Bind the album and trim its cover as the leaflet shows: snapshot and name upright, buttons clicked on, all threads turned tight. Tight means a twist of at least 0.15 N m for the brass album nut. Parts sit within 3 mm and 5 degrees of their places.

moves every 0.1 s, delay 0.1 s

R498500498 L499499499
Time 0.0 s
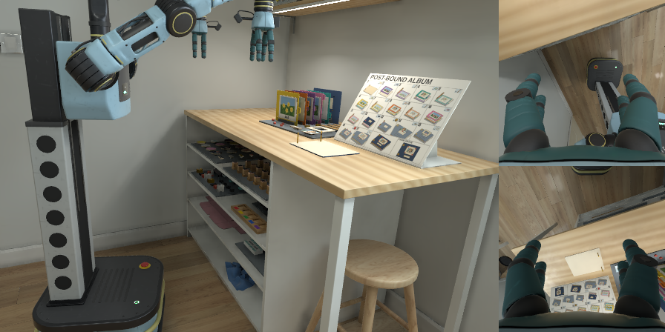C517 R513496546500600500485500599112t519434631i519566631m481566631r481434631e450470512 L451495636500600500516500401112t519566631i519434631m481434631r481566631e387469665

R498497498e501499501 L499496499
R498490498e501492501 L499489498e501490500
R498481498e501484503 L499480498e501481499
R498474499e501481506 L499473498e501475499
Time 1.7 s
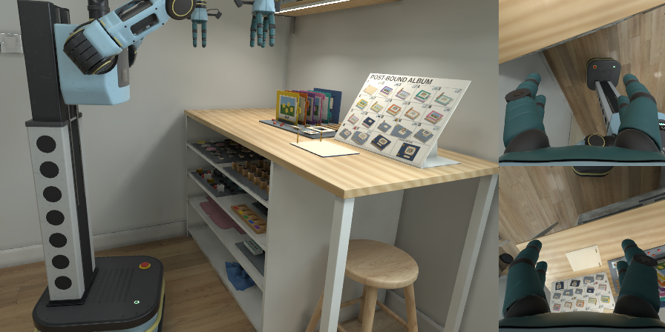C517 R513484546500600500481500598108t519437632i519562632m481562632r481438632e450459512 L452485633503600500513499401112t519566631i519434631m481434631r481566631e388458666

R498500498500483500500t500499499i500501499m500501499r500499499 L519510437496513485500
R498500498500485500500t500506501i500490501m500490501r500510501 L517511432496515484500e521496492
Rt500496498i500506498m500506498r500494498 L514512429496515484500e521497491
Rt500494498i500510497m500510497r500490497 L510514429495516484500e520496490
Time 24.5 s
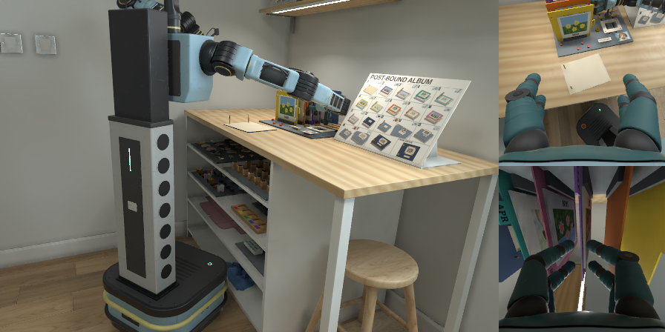C517 R581544670466506594406500466017t518482631i519515630m481518631r481482631e550518564 L473505645566573518526500403112t519566631i519434631m481434631r481566631e370448671

Ri500507501
hold
Rt500504500i500499501m500494500r500505500
Ri500497501
Rt500504500i500497501m500494500r500505500
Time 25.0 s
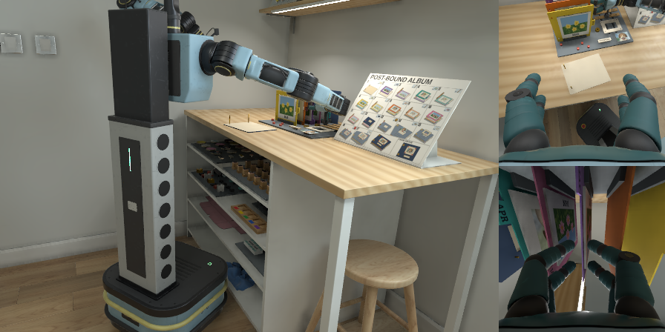C517 R581544670466506594406500466013t518485631i519514631m481514631r481485631e550518564 L473505645566573518526500403112t519566631i519434631m481434631r481566631e370448671

Rt500505500i500496500m500494500r500505500
Ri500495500m500494500r500505500
Rt500505500i500495500m500494500r500505500
R498499501500500500500t500505500i500496500m500495499r500505500
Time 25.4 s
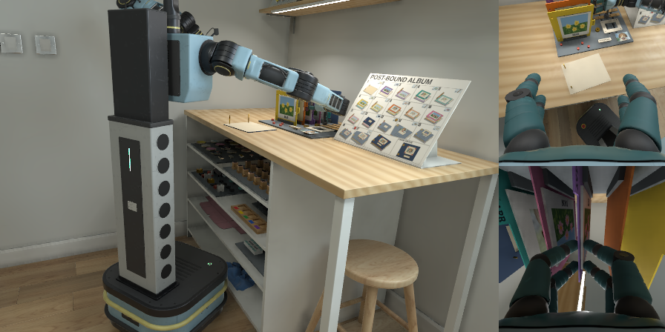C517 R580544670466505594406500466003t518489631i519509631m481509632r481489631e550518564 L473505645566573518526500403112t519566631i519434631m481434631r481566631e370448671

Rt500504498i500493497m500491496r500508497
R498499500t500515492i500477487m500475485r500524486
Rt500524485i500465474m500463472r500536473
R499497499t500526483i500462469m500460467r500539468
R500487497
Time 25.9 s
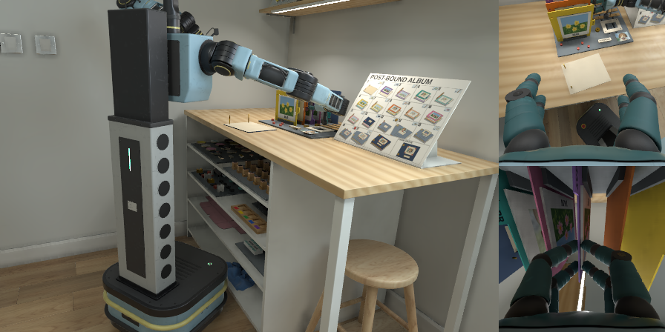C517 R580544671466505594406500466000t518492630i519506630m481506631r481492631e550518564 L473505645566573518526500403112t519566631i519434631m481434631r481566631e370448671

R501473495r500538469
R500455493501501500500i500464470
R498441493
R496432494
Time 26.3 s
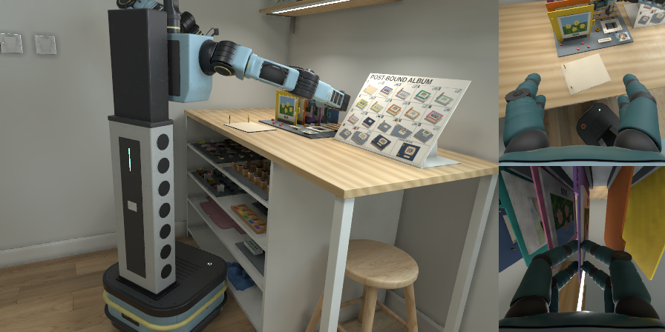C517 R581535669466505594406500466000t518492630i519506630m481506631r481492631e551514559 L473505645566573518526500403112t519566631i519434631m481434631r481566631e371448671

R495428495
R494426495
R492427495499500501500
R488434493496499506500
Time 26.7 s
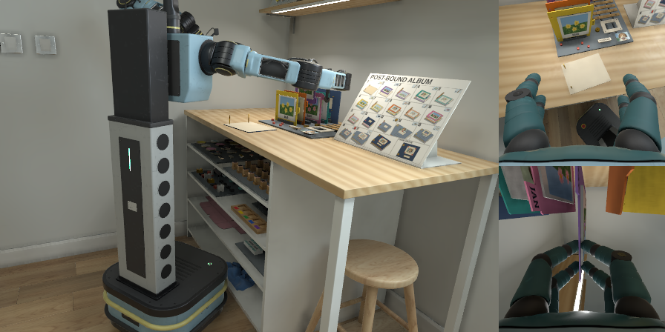C517 R580512668467505594406500467000t518492630i519506630m481506631r481492631e552506554 L473505645566573518526500403112t519566631i519434631m481434631r481566631e371448671

R482445490493499512500
R478461488490498518500
R475474487488498520500
R473484486487498521500
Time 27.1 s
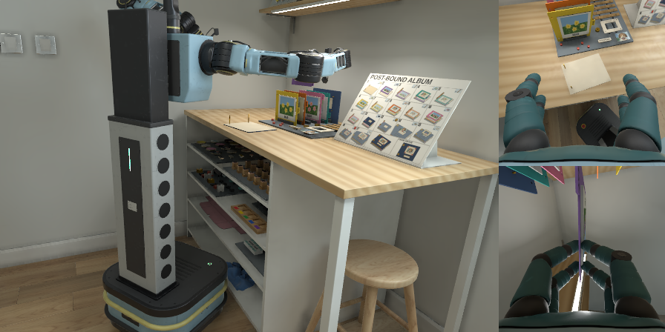C517 R576497666466508594407488467000t518492630i519506630m481506631r481492631e552501551 L473505645566573518526500403112t519566631i519434631m481434631r481566631e371448671

R471490485487498522500
R470493485487498522500
R470495484487498522500
R469496484487497522500
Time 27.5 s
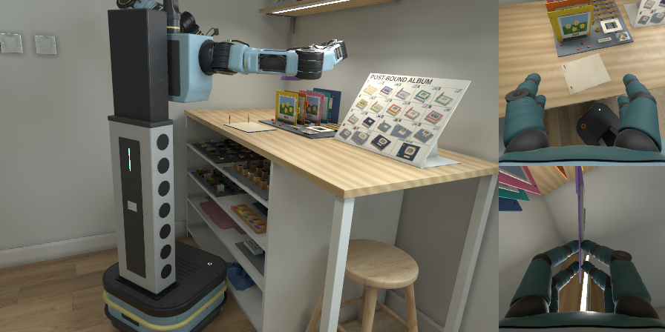C517 R566493660461513591414458469000t518492630i519506630m481506631r481492631e550498543 L473505645566573518526500403112t519566631i519434631m481434631r481566631e371448671

R469497484487497522500
R468498484487497522500
R468499484487498521500
R468499484486498521500
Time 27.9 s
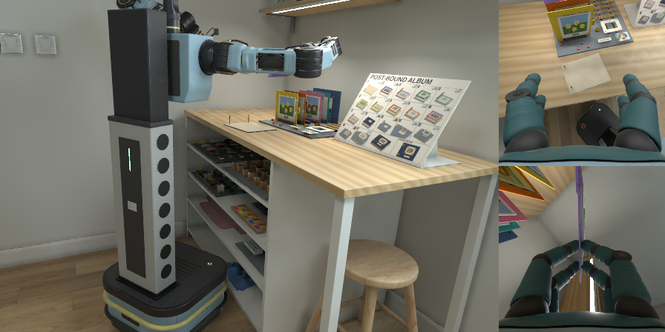C517 R556492655456515588428435475000t518492630i519506630m481506631r481492630e548497538 L473505645566573518526500403112t519566631i519434631m481434631r481566631e371448671

R468499484486497521500
R468500484487497522500
R468503484487497522500
R467507484487498522500
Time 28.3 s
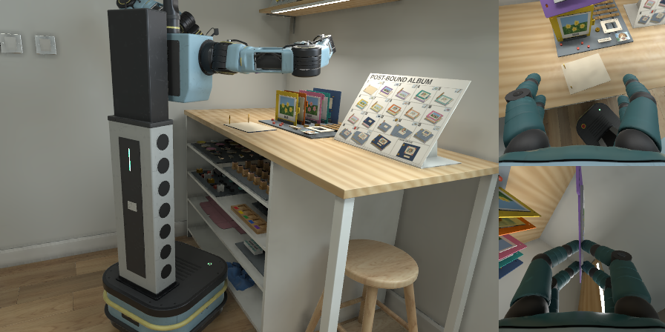C517 R547492651451517585444419484000t518492630i519506630m481506631r481492630e547497534 L473505645566573518526500403112t519566631i519434631m481434631r481566631e371448671

R467512483486498521500
R467521483486498522500
R468531484487497521500
R471545486489498518500
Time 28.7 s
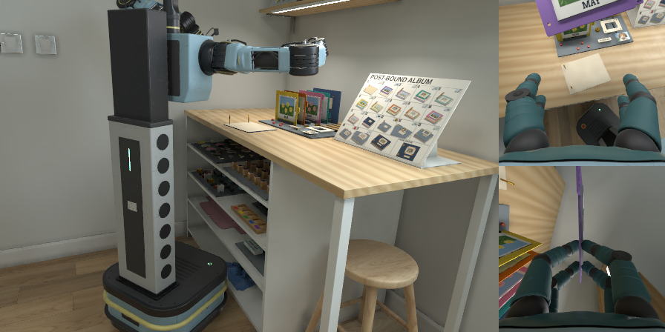C517 R536497645445516582469405498000t518492630i519506630m481506631r481492630e543496527 L473505645566573518526500403112t519566631i519434631m481434631r481566631e371448671

R476558488492498514500
R481567490494499510500
R484570492495499507500
R486572493495499506500
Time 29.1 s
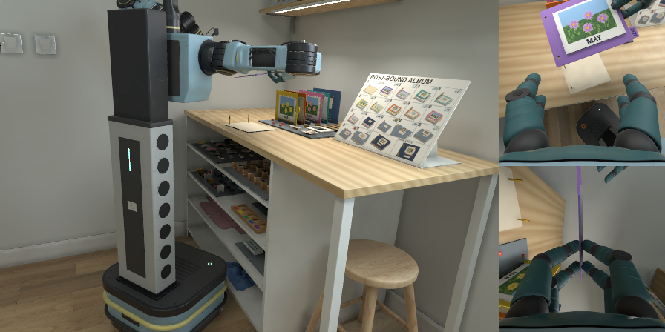C517 R529516642441514579485401506000t518492629i519507630m481506631r481492630e542496525 L473505645566573518526500403112t519566631i519434631m481434631r481566631e371448671

R487572493496499505500t500524485i500463469
R488569494496499504500
R490563495497499503500
R493553496
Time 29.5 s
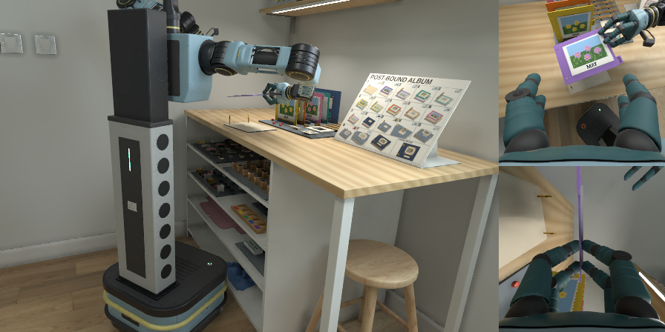C517 R525536640439513578490401509000t518492630i519506630m481506631r481492630e544499528 L473505645566573518526500403112t519566631i519434631m481434631r481566631e371448671

R496541497
R497526499
hold
hold
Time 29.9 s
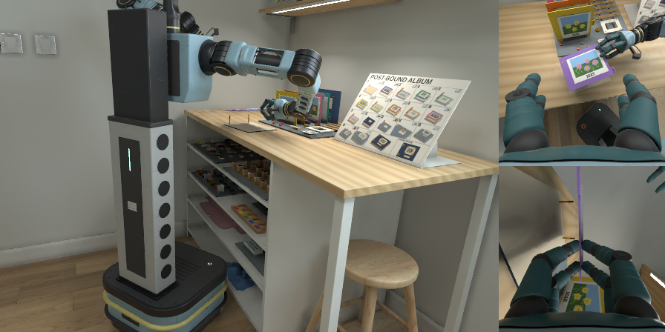C517 R524551639438513578492401510000t518492630i519506630m481506631r481492630e546503533 L473505645566573518526500403112t519566631i519434631m481434631r481566631e371448671

hold
hold
hold
R499504499499501501500
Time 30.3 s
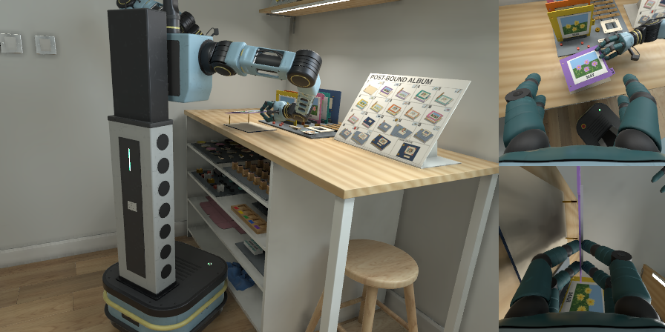C517 R524552639439514578491401511000t518492630i519506630m481506631r481492630e546503533 L473505645566573518526500403112t519566631i519434631m481434631r481566631e371448671

R500508499
R499511500
R499511500499500499500
R498513501495500497500
